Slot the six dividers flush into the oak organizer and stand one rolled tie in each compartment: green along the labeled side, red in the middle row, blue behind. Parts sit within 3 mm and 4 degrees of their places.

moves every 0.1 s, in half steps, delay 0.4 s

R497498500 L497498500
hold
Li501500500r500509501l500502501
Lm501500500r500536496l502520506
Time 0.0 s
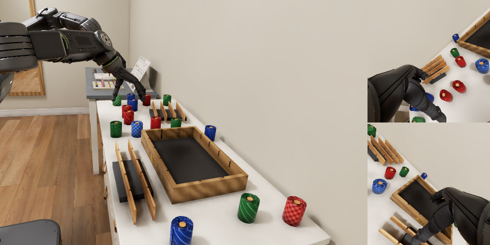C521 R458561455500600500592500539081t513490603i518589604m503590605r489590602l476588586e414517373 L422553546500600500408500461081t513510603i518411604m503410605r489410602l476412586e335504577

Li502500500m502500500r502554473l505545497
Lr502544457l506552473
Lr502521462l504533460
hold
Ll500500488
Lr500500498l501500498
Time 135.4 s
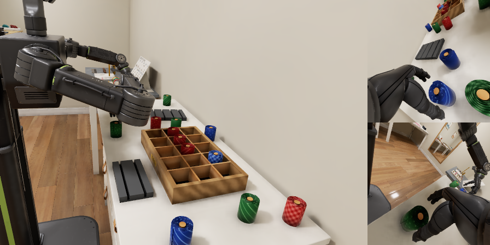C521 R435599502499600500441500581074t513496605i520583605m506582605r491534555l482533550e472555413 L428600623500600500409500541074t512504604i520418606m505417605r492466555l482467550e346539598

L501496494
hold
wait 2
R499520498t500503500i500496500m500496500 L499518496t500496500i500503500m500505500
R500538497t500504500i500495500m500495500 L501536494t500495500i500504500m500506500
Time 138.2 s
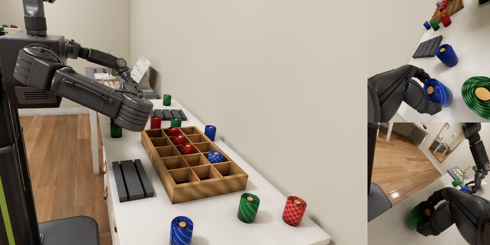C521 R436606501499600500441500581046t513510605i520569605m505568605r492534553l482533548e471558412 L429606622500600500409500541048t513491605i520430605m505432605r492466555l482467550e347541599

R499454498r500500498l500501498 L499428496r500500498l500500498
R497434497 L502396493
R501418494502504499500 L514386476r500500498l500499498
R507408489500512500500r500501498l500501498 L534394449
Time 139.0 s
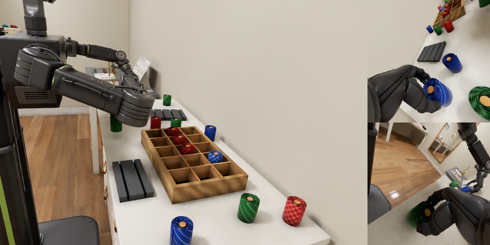C521 R436595501500600500442500582046t513509605i521568605m505568605r492533549l482534544e472552411 L430590620500600500409500541046t513490605i520431605m505432605r492467550l482466545e344537598

R565484421500528500500 L585494377e566502508
R568494419500530500500 L584496375t501472493r499499499e572500506
R570498418500530500500 L582496376e582498503
R571500419500530500500r499501499 L582498376
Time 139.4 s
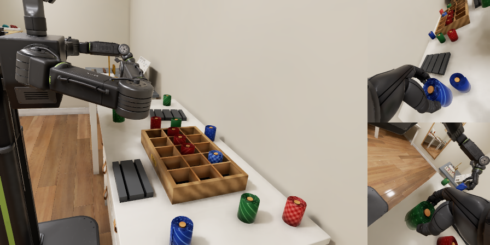C521 R441584496500600500453500588046t513509605i521568605m505568605r492534547l482535543e472546404 L440583608500600501409499541046t513490605i520431605m505432605r492466548l482465543e348538599

R571498419500528500500 L584498378
R571498419499528498500 L585498377
R570500418497528500500 L585498377499498498500
R570500418499528498500 L585498377e611496474
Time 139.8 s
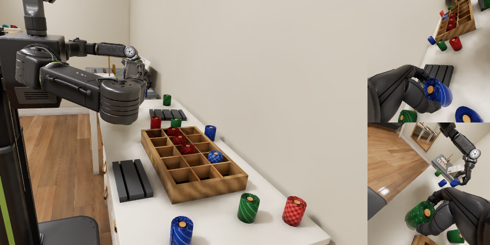C521 R452583484500600501468499595046t513509605i521568605m505568605r492535548l482535543e465544388 L454583588499600500409499541046t513490604i520431605m505432605r491465547l482465543e359538600

R571498419500530500500 L584498378
R569498420500530500500 L584498378
R569498420500530500500 L584498378
R569500420499528498500 L585498379
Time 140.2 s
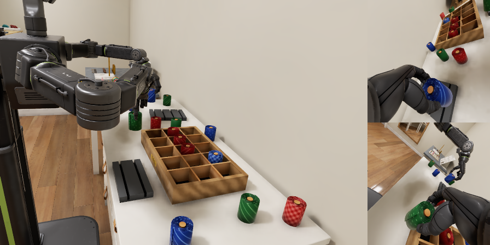C521 R464583471500600501483499599046t513509605i521568605m505568605r491536547l482535542e457542375 L468583569499600500409499541046t512490604i520431605m505432605r491465547l482465543e376539599

R569498420499528498500 L583498381
R569498420499530498500 L583498381e612494419
R568498419499530498500 L583498381
R569498420500530500500 L583498381
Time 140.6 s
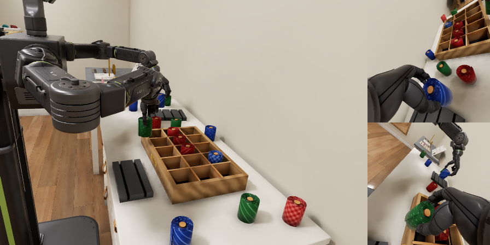C521 R475583458500600501500499600046t513509605i521568605m505568605r491536547l482535542e448541366 L482583549499600500408499540046t512490604i520431605m505432605r491465547l482465543e394538592

R569498420500528500500 L583498381
R568500422499528498500 L583498381
R563506428499528498500 L582502382
R555516437499526498500 L578506387
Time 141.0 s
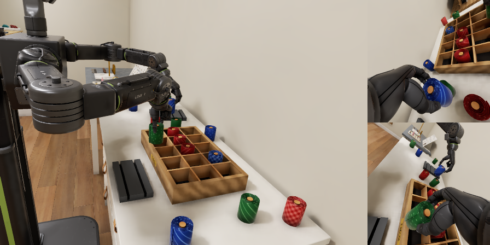C521 R487583445500600501516499599046t513509605i521568605m505568605r491536547l482535542e442539362 L496583530499600500408499540046t512490604i520431605m505432605r491465547l482465543e412538581

R539526453499520498500 L564520407e553512382
R523532471499512498500 L542536438e532518415
R508530488 L520540468e518518449
hold
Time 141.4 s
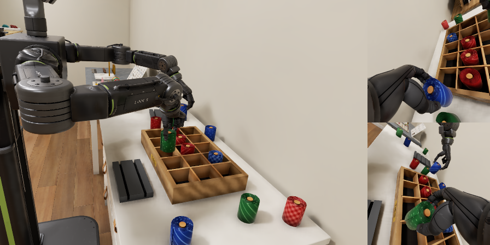C521 R500583431500600501533499594046t513509605i521568605m505568605r491536547l482535542e438539359 L512583508499600500408499540046t512490604i520431605m505432605r491465547l482465543e430539557

hold
hold
hold
hold
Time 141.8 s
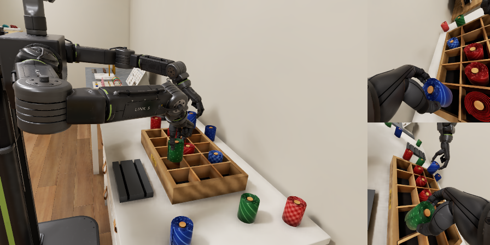C521 R504589426500600501539500592046t513509605i521568605m505568605r491536547l482535542e438539359 L519588498499600500408499540046t512490604i520431605m505432605r491465547l482465543e434541547

Lt503472494r500499500
hold
R497498505 L497500505
L495500507
hold
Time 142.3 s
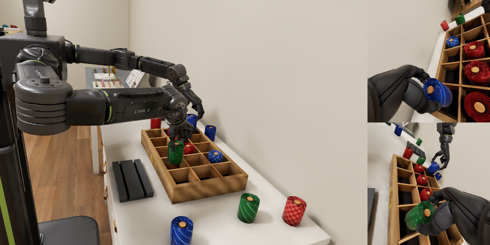C521 R504589426500600500539500592046t513509605i521568605m505568605r491536547l482535542e438539359 L519589498500600500408500540046t512490604i520431605m505432605r491465547l482465543e434541547

R495496504
hold
hold
hold
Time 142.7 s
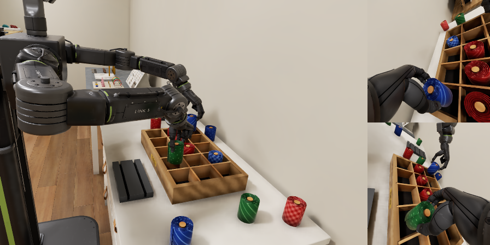C521 R504589427500600500539500592046t513509605i521568605m505568605r491536547l482535542e438539359 L519589498500600500408500540046t513490604i520431605m505433605r491464547l482465543e434541547

R498518501 L497516503
R500538503 L500536503
R500554503i497484498m501487497 L500554503
R498560501 L498560501
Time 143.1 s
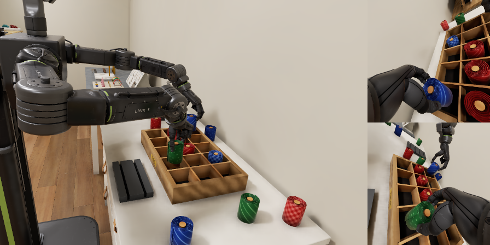C521 R504589427500600500539500592046t513509605i521568605m505568605r491536547l482535542e438539359 L519589498500600500408500540046t513490604i520431605m505433605r491464547l482465543e434541547

R498554501500502500500 L497554500
R496546501 L496546501
R496532501 L496532501
R496522501 L496522501
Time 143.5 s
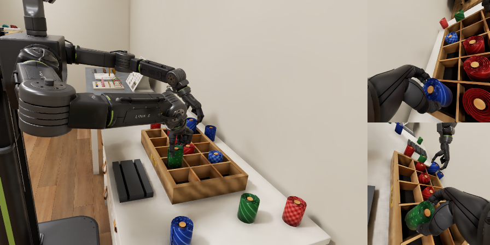C521 R504596427500600500539500592046t513509605i520568606m506568605r491536547l482535542e439541360 L520596499500600500408500540046t513490604i520431605m505433605r491464547l482465543e434545546

L496512501
hold
hold
hold
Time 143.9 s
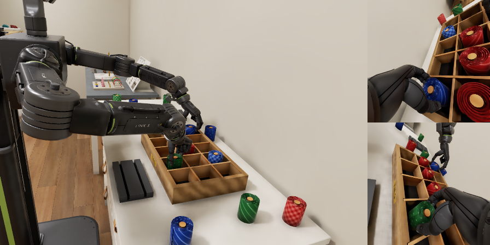C521 R504603427500600500540500592046t513509605i519568606m506568605r491536547l482535542e440542360 L519603499500600500408500540046t513490604i520431605m505433605r491464547l482465543e433549545

Rt501515498i499492499m500493499 Lt500485499i499507500m500508499
Rt500499500i500499500m500499500 L498498501t500501500i500501500m500501500
Ri500501500m500501500 Li500499500m500499500
Rt500499500i500502500m500502500 Lt500501500i500498500m500498500
Rt500499500i500503500m500503500 L496498501t500501500i500498500m500498500
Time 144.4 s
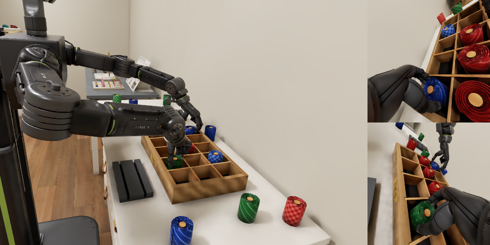C521 R504604427500600500540500592046t513509605i519568606m506568605r491536547l482535542e440542360 L519604499500600500408500540046t513490604i520431605m505432605r491464547l482465543e433549545

Rt500498500i500503500m500503500 Lt500502500i500497500m500497500
Rt500493500i500508500m500508500r500499503l500499503 Lt500508500i500492500m500492500r500500501l500500502
R498496501t500493500m500508500 Li500492500m500491500r500502505l500501503
Rt500495500r500499506l501498505 Li500495500m500494500r500501504l500502505
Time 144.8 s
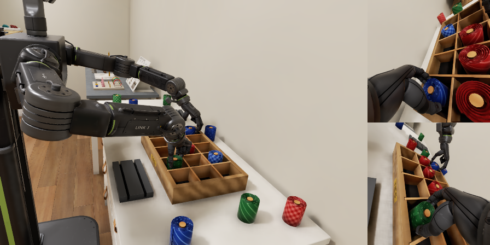C521 R504604427500600500540500592051t512507605i520570606m506570605r491536547l482535542e440542360 L520604499500600500408500540051t513493604i520429605m505430605r491464547l482465543e433549545

Rl500500503 Lt500501500
R497492503t500496500i500505500m500505500l500500503 L497490503t500503500i499497500m500494500r500500502l500500502
R497478503r500500502 L497468503500498500500t500503500i499496500m500492500l501500501
R497458505 L496442511500496500500t500503500m500491499r500500502l501500501
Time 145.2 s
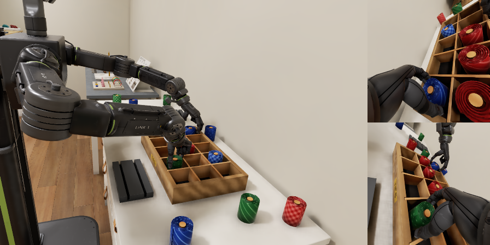C521 R504604427500600500540500592065t512500605i520578606m506577606r491535550l481534545e440542360 L519604498500600500408500540065t513500605i520421605m505424605r491465550l482466545e433549545

R493436513l501500501 L489424537500486500500i500499500m500497500r500500502l501500502e492452538
R490428532r500500501 L477424570500478500500m500501500
R481438559 L469444608500470500500l500500501
R475456587l500499501 L464470630500466500500r500501501
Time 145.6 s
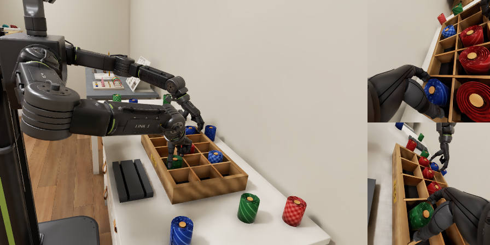C521 R504602427500600500540500592074t512496605i520583606m506582606r491534554l481534548e440542360 L519601499500600500408500540073t513503605i520418605m505417605r491466553l482467548e433549545

R471476604r500499501e546504532 L462490644500464500500
R470488609e553508540 L461496648500464500500e445490588
R470494612 L459498647500464503500e445488581
R467496612 L458498648500464503500e441488574
